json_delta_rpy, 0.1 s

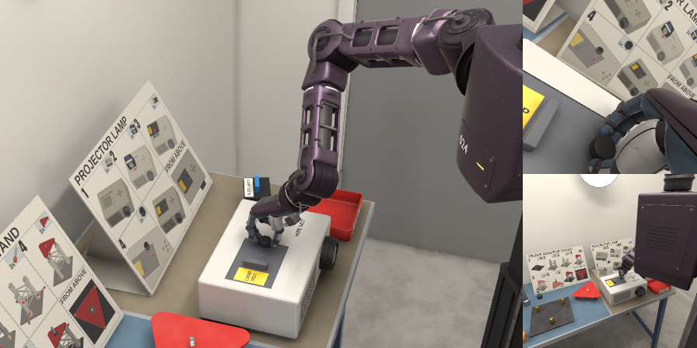R 376 -282 925, 0 0 -100, 75 -66 0, 23, tips 13 22 105, 20 58 105, 5 56 106, -8 34 56, -18 33 50. Base. Camera 641 911 1926, -17 -81 -57, -98 19 2

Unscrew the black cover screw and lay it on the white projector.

{"arm": {"position": {"x": -0.4, "y": 0.2, "z": 0.8}, "rotation": {"roll": 0.0, "pitch": 0.0, "yaw": 2.0}, "grip": 0.25, "thumb": {"thumb_x": 0.1, "thumb_y": -1.2, "thumb_z": -0.9}, "index": {"index_x": -1.0, "index_y": 3.0, "index_z": 0.0}}}
